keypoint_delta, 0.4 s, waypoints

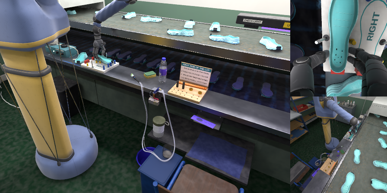R -445 743 1851, 0 100 0, -51 0 -86, 53, tips 0 -38 177, 15 37 178, -15 38 178. Base. Camera 1562, 0 55 83, 100 -1 0

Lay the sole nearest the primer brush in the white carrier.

R499507500493500487508500513t500507499i500494499m500494499
